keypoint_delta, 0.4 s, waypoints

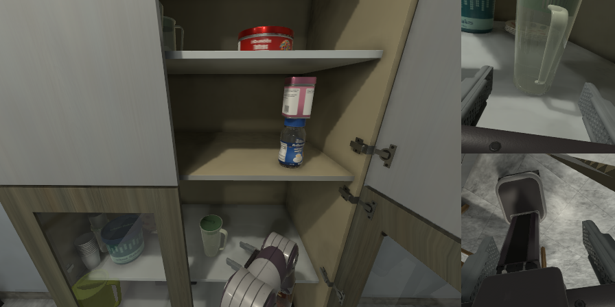R 387 559 20, 0 100 0, 70 0 -72, 94. L 23 693 585, -81 6 59, 59 0 81, 94. Camera 781, 0 35 94, 100 0 0

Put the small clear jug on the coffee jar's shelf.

R499500501500500501500500501 L420532567492508494499507488
